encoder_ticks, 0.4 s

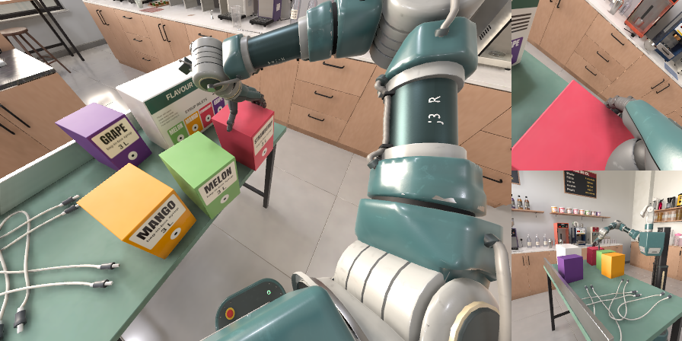R joints 126 34 -124 104 -100 90 -62, 568 -182 190, 2 -3 -100, 57 -82 3, 96, tips 21 -14 120, 23 126 112, 6 124 116, -11 124 111, -28 110 98. Torso joints 672. Base. Camera 128 -36 524, 55 -24 -80, -40 -92 0
3478,2440,636,3237,911,3071,1347,96,21,-14,120,23,126,112,6,124,116,-11,124,111,-28,110,98,672,0,0,2048

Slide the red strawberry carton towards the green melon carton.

3474,2440,647,3267,936,3078,1378,96,20,26,125,21,89,125,5,102,121,-12,115,116,-28,110,98,671,0,0,2048
